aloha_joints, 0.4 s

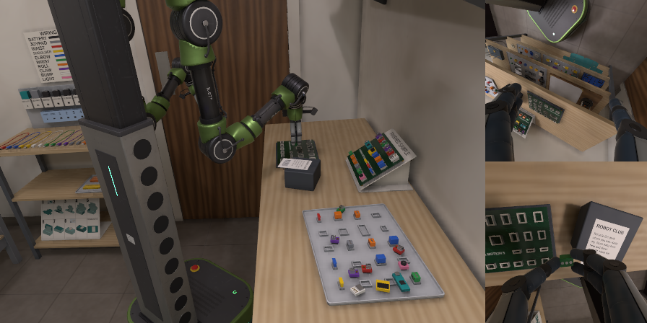R joints 21 -4 122 30 -95 131, 436 -305 135, -5 -4 -100, -80 -60 7, 13, tips 0 -16 144, 12 14 146, -12 14 146. L joints 6 -3 130 0 -100 -132, 441 190 187, 0 -48 -88, 68 64 -35, 126, tips 0 75 145, 12 -74 147, -12 -74 147. Torso joints 671. Base. Camera -617 -991 679, 66 61 -44, 64 -76 -10
[0.097, -0.058, 2.264, -0.005, -1.754, -2.298, 1.00, 0.000, 0.075, 0.145, 0.012, -0.074, 0.147, -0.012, -0.074, 0.147, 0.362, -0.072, 2.131, 0.523, -1.665, 2.295, 0.10, 0.000, -0.016, 0.144, 0.012, 0.014, 0.146, -0.012, 0.014, 0.146, 0.671, 0.000, 0.000, 0.000]

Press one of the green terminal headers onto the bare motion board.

[0.097, -0.059, 2.264, -0.004, -1.754, -2.298, 1.00, 0.000, 0.075, 0.145, 0.012, -0.074, 0.147, -0.012, -0.074, 0.147, 0.065, -0.062, 1.950, 0.391, -1.379, 2.479, 0.00, 0.000, -0.008, 0.141, 0.012, 0.008, 0.144, -0.012, 0.007, 0.144, 0.671, 0.000, 0.000, 0.000]
